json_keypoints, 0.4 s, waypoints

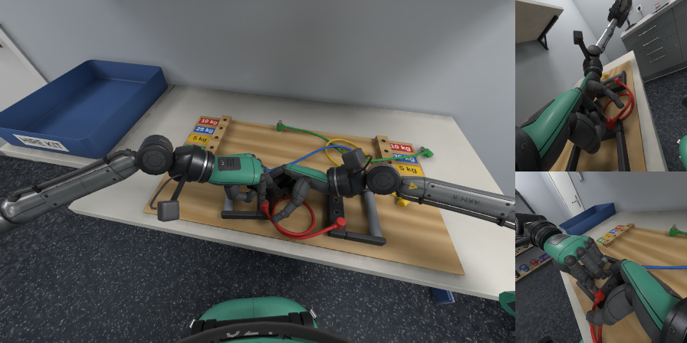R 347 -46 55, -36 74 -56, 92 40 -7, 48, tips 15 4 124, 15 89 126, 7 44 74, -10 41 66, -21 39 59. L 348 -31 64, -5 -37 -93, -12 92 -36, 0, tips 21 -44 80, 17 -48 124, 6 -44 74, -10 -40 67, -23 -39 60. Base. Camera 133 -6 437, 61 -5 -79, -7 -100 1
{"right": {"points": [390.2, -135.3, 122.1, 315.7, -59.3, 57.2, 377.7, -32.5, 52.7], "thumb": [15.5, 3.9, 124.3], "index": [15.1, 89.3, 125.6], "middle": [6.6, 43.7, 74.2], "ring": [-9.6, 40.7, 65.9], "little": [-21.4, 39.1, 59.0]}, "left": {"points": [353.7, 13.6, 175.0, 346.6, -21.5, 60.1, 348.9, -40.0, 67.3], "thumb": [21.1, -43.9, 80.4], "index": [17.3, -47.8, 124.4], "middle": [6.1, -43.7, 74.2], "ring": [-10.0, -40.4, 66.5], "little": [-22.6, -38.5, 59.9]}, "base": [0.0, 0.0, 0.000]}

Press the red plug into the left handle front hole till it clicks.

{"right": {"points": [395.4, -148.6, 135.8, 320.9, -72.6, 70.8, 382.6, -45.9, 66.3], "thumb": [15.4, 4.0, 124.4], "index": [15.1, 89.5, 125.6], "middle": [6.6, 43.7, 74.3], "ring": [-9.6, 40.8, 66.0], "little": [-21.2, 39.1, 59.1]}, "left": {"points": [354.6, 9.6, 191.2, 347.0, -23.4, 75.7, 349.4, -42.0, 82.6], "thumb": [21.6, -43.8, 81.0], "index": [17.7, -41.7, 121.3], "middle": [6.1, -43.7, 74.1], "ring": [-10.0, -39.7, 66.8], "little": [-22.6, -38.6, 59.8]}, "base": [0.1, 0.1, 0.000]}
